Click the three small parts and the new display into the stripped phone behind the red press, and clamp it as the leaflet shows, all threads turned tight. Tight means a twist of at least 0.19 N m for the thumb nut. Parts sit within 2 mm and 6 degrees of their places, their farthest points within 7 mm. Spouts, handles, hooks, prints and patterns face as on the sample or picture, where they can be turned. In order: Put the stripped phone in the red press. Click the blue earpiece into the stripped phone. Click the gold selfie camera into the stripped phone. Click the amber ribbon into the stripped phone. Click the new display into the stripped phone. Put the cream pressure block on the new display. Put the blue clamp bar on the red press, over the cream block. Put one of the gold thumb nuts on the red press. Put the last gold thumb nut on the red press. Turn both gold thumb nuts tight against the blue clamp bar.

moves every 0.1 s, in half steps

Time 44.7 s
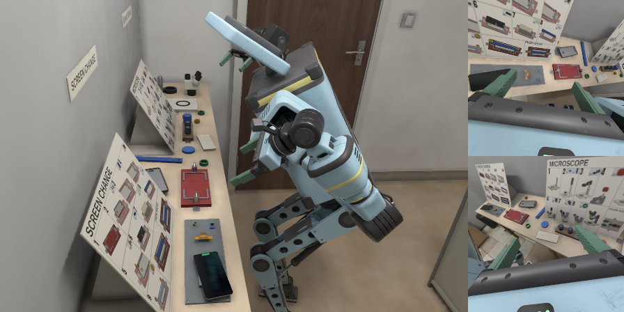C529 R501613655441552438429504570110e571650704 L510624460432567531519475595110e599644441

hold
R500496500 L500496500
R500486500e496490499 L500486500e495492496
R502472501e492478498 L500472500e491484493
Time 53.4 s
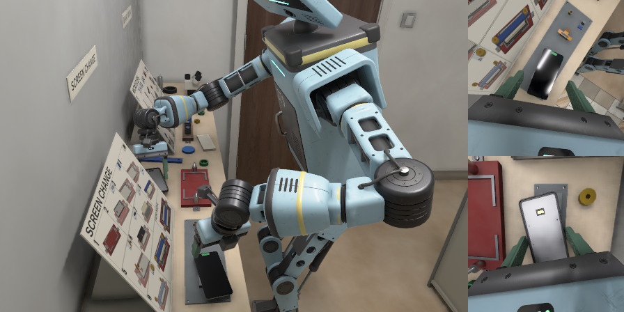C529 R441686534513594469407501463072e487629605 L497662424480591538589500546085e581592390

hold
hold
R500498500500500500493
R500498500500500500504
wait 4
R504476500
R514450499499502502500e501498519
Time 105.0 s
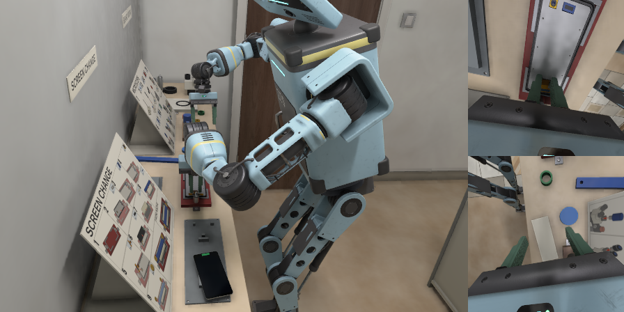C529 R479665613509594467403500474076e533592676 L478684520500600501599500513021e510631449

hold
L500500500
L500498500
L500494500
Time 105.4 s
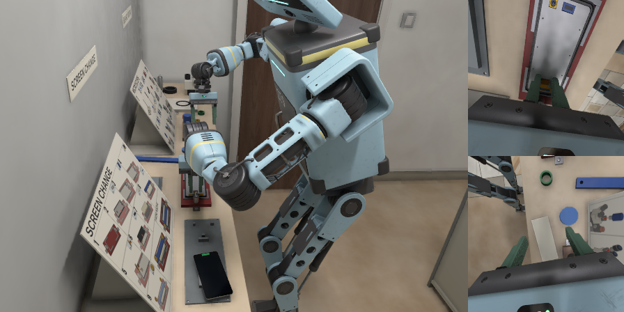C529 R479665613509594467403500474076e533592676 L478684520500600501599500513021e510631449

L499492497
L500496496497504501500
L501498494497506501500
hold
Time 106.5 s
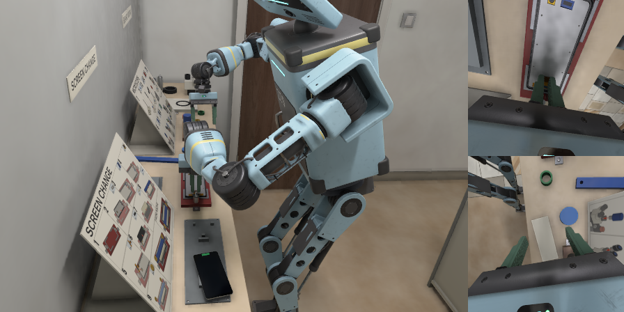C529 R479665613509594467403500474076e533592676 L478683519500600499599500511006e510631449

hold
hold
L500504500
L500506500
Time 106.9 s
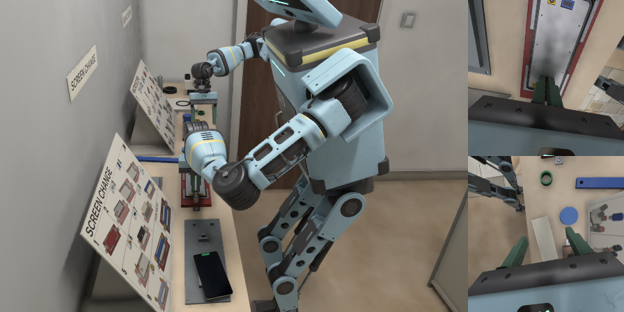C529 R479665613509594467403500474076e533592676 L478683519500600499599500511006e510631449

L500506500
hold
L500504500
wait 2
L500504500500504500500
L500504500500508500500
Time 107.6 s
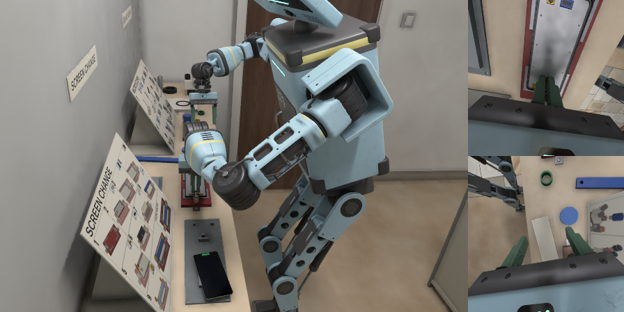C529 R479665613509594467403500474076e533592676 L478683519500600499600500509006e510631449

L501508498
L501512498500502500500
L501516498
L502522497
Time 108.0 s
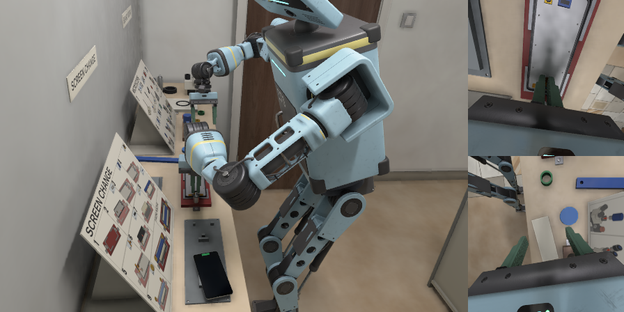C529 R479665613509594467403500474076e533592676 L478684519499600500600501507006e510631448

L502528497
L503534495
L503538495
L503542495
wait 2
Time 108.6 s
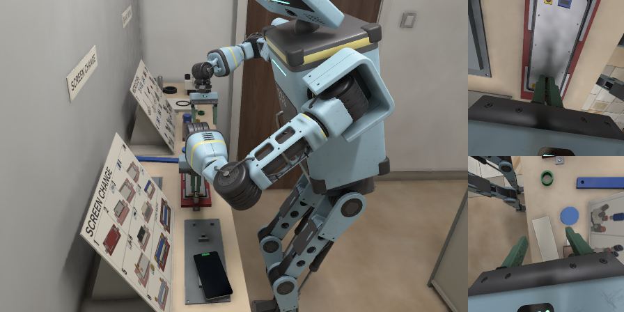C529 R479665613509594467403500474076e533592676 L478684519499600500600501507006e510631448

hold
hold
L502518497
L502492497
L503458483
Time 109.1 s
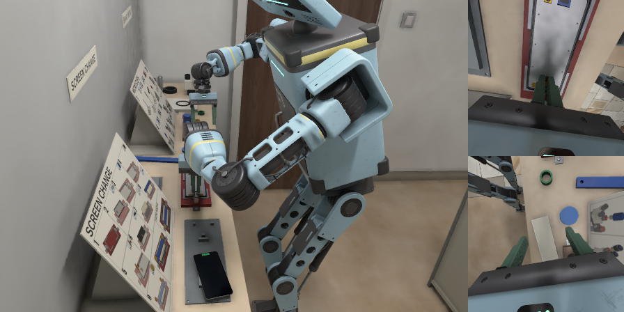C529 R478665613509594467403500474076e533592676 L478682519500600499600500507006e510631448

L505428464501500503540
L511438437501498510540e518480437
L514466416500496516540
L513484406500496521540
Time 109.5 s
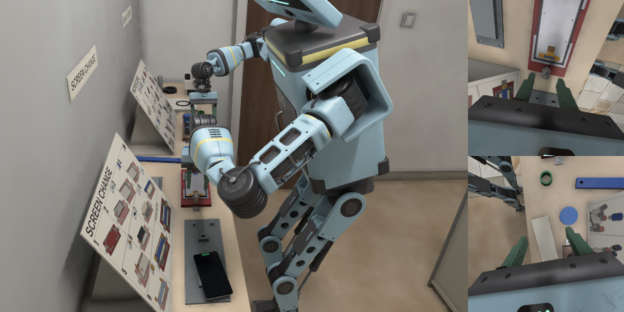C529 R479665613509594467403500474076e533592676 L480671504490600500599510509050e513626435

L512490403501496522540
L515492402501496522532
L515494402501496519500
L515496402501496519500
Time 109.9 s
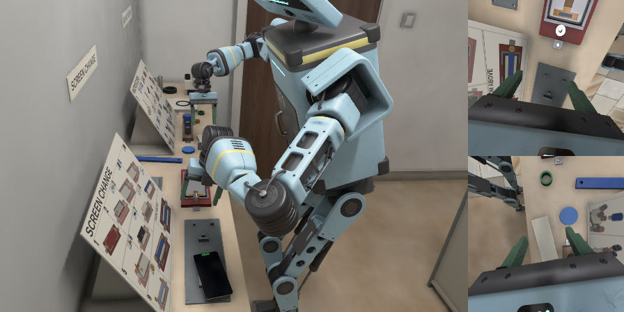C529 R479665613509594467403500474076e533592676 L483669482475597500596525512089e528621414

L514498404501496514500
L519502403501494498500
L524506403500494484500
L524506403500494477500
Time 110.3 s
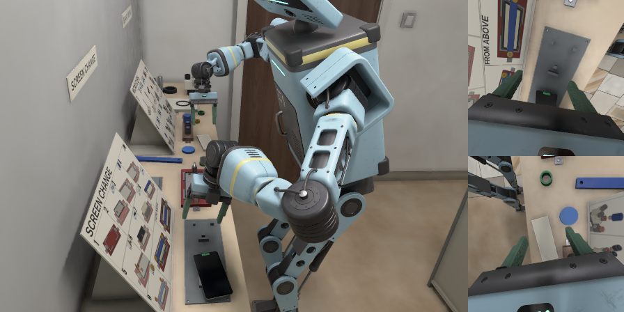C529 R479665613509594467403500474076e533592676 L487669463476597500596524516089e545611400

L524508403501496475500
L525510401501496475500
L525514404500494477500
L522518409499496481500
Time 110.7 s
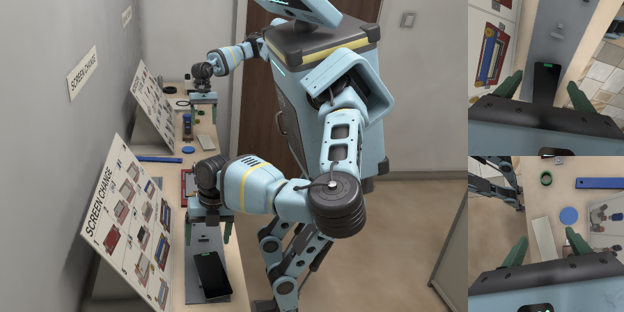C529 R479665613509594467403500474076e533592676 L493672439495600500598505520089e555602393

L518522416501498487500
L514524436
L510520459499498497500
L504512481
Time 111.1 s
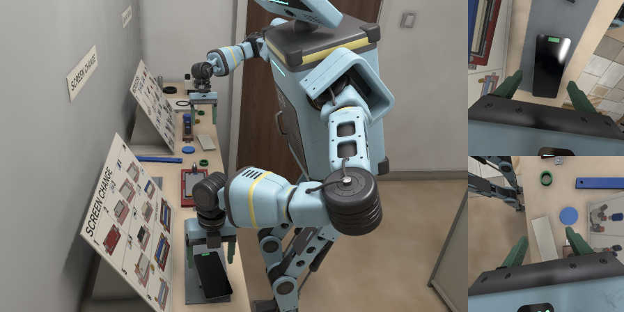C529 R479665613509594467403500474076e533592676 L495676427500600500598500521089e560598391

hold
hold
hold
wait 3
L502516504499496502500
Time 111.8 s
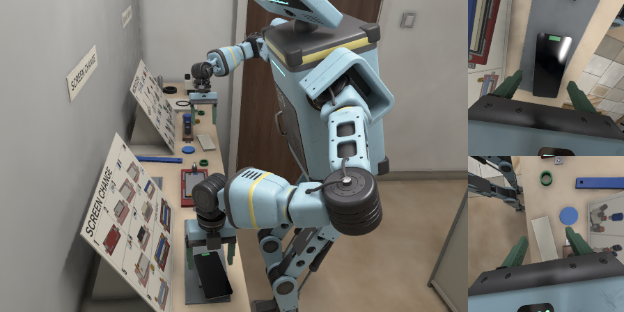C529 R479665613509594467403500474076e533592676 L495676427500600500598500521089e560598391

L504530509499490502500
L506534510502488501500
L505530507502490501500
L502524504500494500500
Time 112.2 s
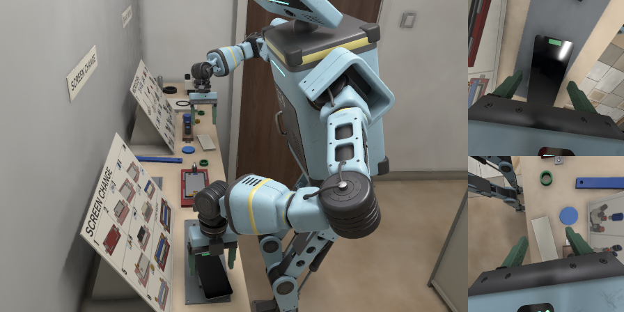C529 R479665613509594467403500474076e533592676 L496683429499600500596501528089e560601392

L502518501
L500510500
hold
hold
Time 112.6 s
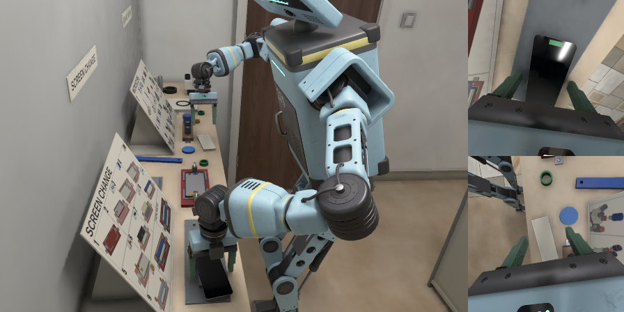C529 R479665613509594467403500474076e533592676 L496685429500600500596500529089e559603393

L500500500500500500475
hold
hold
hold
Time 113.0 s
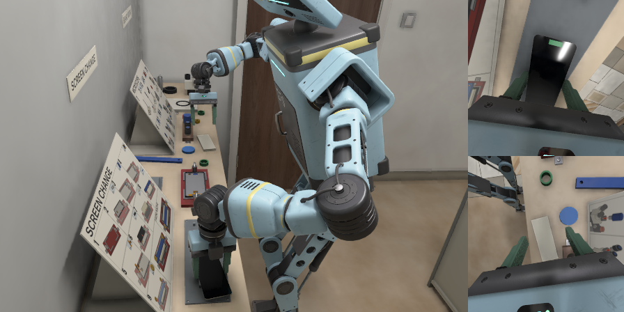C529 R479665613509594467403500474076e533592676 L496686429499600500596501529067e559603393

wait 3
L505498503
hold
hold
L505496503
hold
L503496499
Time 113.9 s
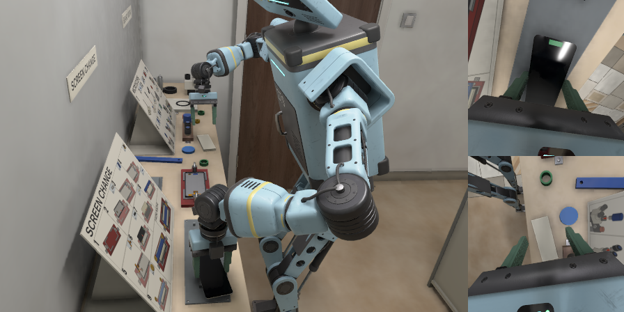C529 R479665613509594467403500474076e533592676 L496685429499600500596501529067e560602392

L500498500
L500498500
hold
hold
hold
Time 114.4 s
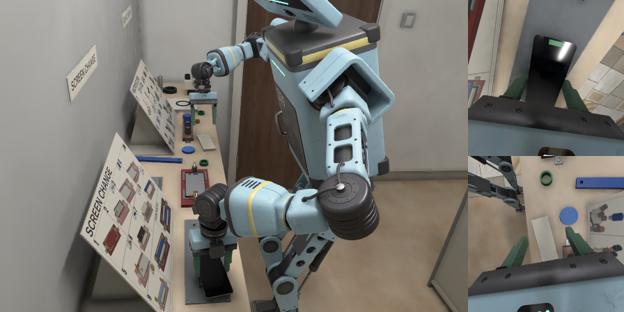C529 R479665613509594467403500474076e533592676 L496685429500600500596500529067e560602392

L497476512
L493452528
L490438550500502500500
L487438571500504500500e464502507
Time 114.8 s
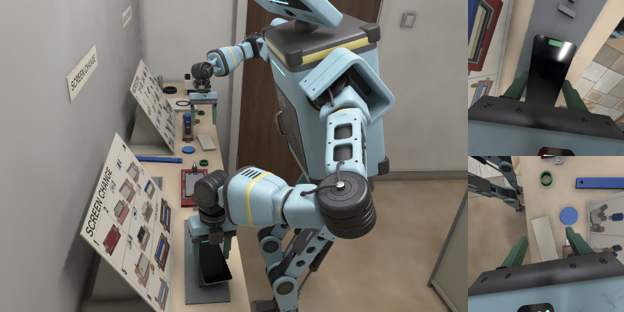C529 R479665613509594467403500474076e533592676 L495676435499600500596501528067e558601393

L484456588500506500500
L479474601500506500500
L478488605500506500500
L478490605500506500500
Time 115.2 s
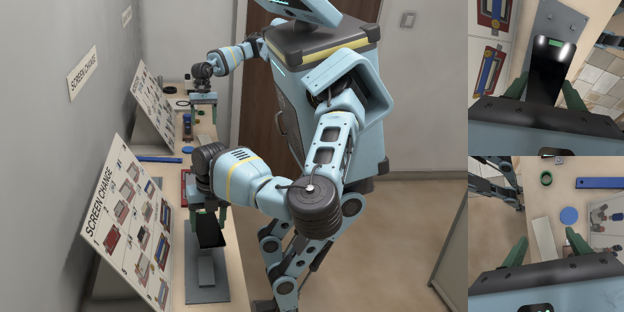C529 R479665613509594467403500474076e533592676 L491669456499600500597501524067e544608399

L481492605500506500500
L478494605500506500500
L478498605500506500500
L479502608500506500500
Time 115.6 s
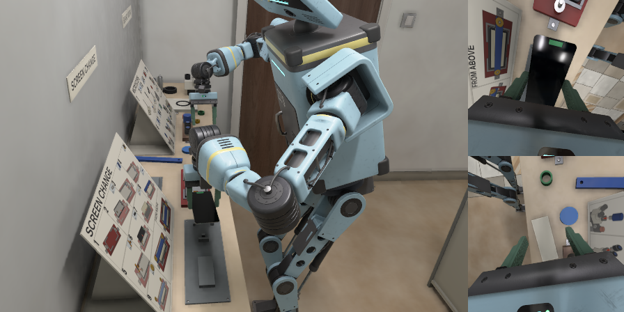C529 R479665613509594467403500474076e533592676 L487668479499600500598501520067e527618413

L479502608
L480504606500504500500
L478506605502506501500
L478508605502506501500
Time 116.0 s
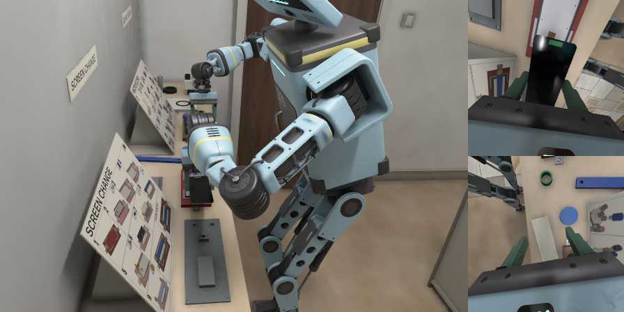C529 R479665613509594467403500474076e533592676 L482668503499600500599501516067e513623432

L480510606500506500500
L478514605500506500500
L481530593502506501500
L486544577502504501500
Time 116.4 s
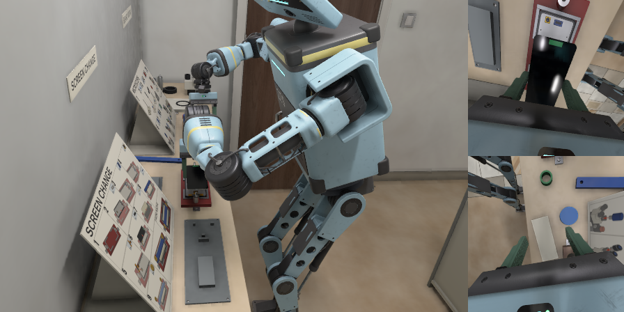C529 R479665613509594467403500474076e533592676 L478672526499600500599501512067e504625453

L493548549
L496542523
L498526508
hold
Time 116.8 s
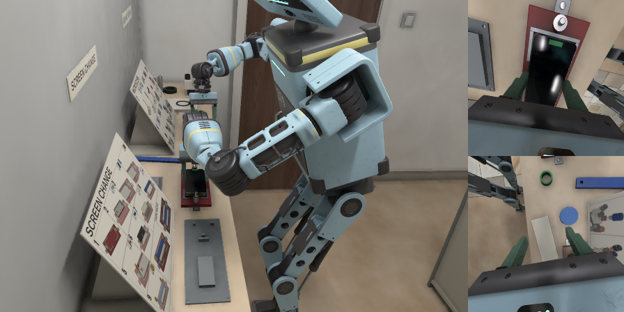C529 R479665613509594467403500474076e533592676 L477681533499600500599501511067e505628460

hold
hold
hold
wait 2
L498506499
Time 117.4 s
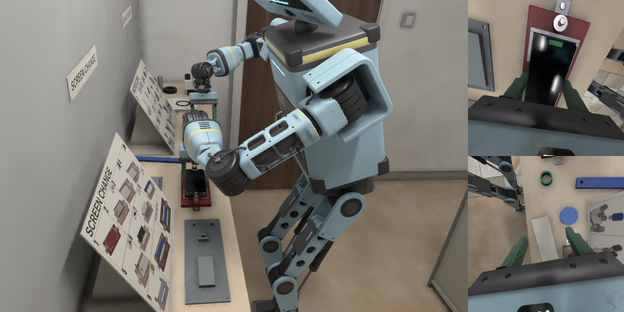C529 R479665613509594467403500474076e533592676 L476681533499600500599501511067e505628460

L498510499498502499500
L498510499
L500506500500500500500
L500504500
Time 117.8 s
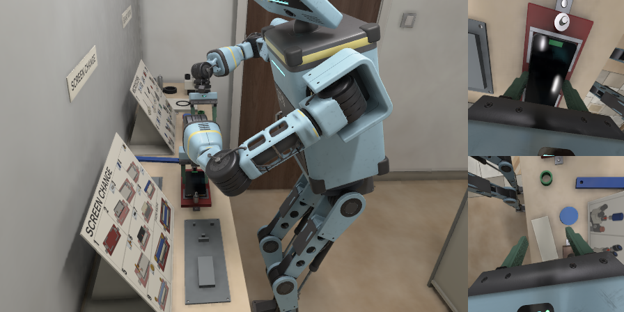C529 R479665613509594467403500474076e533592676 L476683533499600499599501510067e505628460

hold
hold
L500500500500500500506
hold
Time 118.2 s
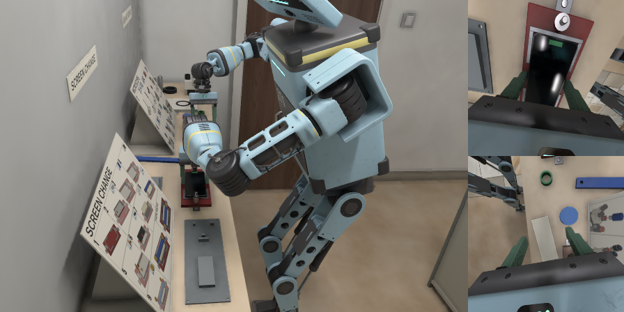C529 R479665613509594467403500474076e533592676 L476683533499600499599501511073e505628460

hold
hold
L500496496
L500492493500500500471
L500492496
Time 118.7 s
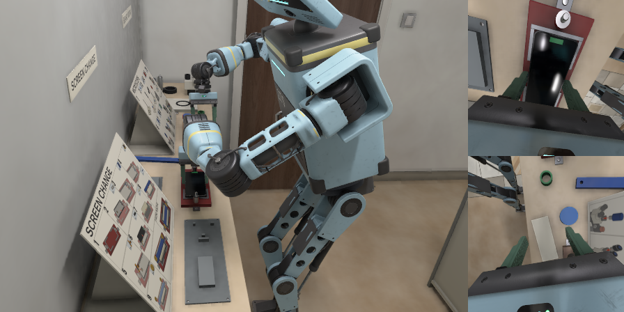C529 R479665613509594467403500474076e533592676 L476682532499600499599501511062e505628459

hold
hold
hold
L500506500
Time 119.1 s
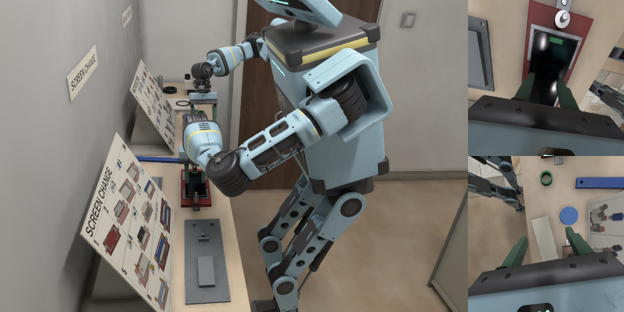C529 R479665613509594467403500474076e533592676 L476682532499600499599501511044e505628459

L500512500
L501516498
L502520497
L502526497
